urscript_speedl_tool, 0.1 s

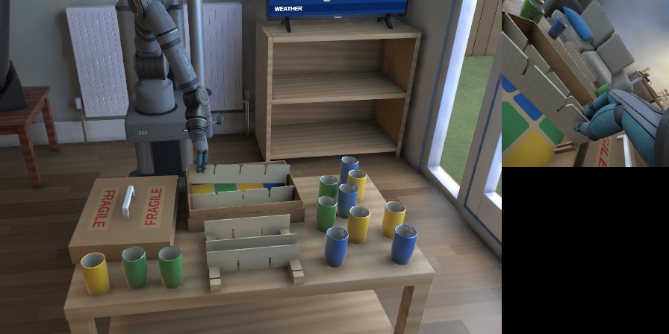R -149 695 1207, -7 99 -12, 18 -10 -98, 0, tips 13 33 104, 18 42 105, 4 43 104. Base. Camera 1256, 0 49 87, 100 0 0

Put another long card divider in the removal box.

speedl(in_tool([0.006, -0.005, 0.037, 0.02, 0.10, 0.02]), a=5)
rq_move(255)
set_thumb([0.000, 0.000, 0.000])
set_index([0.000, 0.000, 0.000])
set_middle([0.000, 0.000, 0.000])
set_base([0.000, 0.000, 0.00])
